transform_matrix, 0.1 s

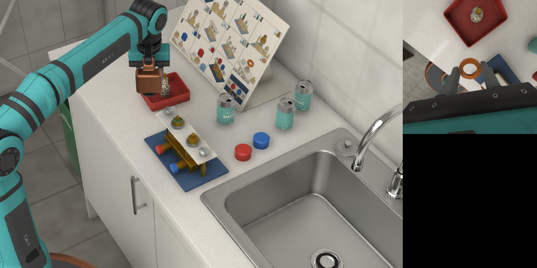R 430 376 137, -1 1 -100, 99 -12 -1, 45. Camera 318 -1035 1335, 13 70 -71, 99 -17 2
matrix: 0.123 0.992 -0.007 0.430 0.992 -0.122 0.008 0.376 0.007 -0.008 -1.000 0.137; gripper: 0.045

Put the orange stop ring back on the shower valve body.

matrix: 0.124 0.992 -0.001 0.458 0.992 -0.124 0.000 0.309 0.000 -0.001 -1.000 0.154; gripper: 0.033
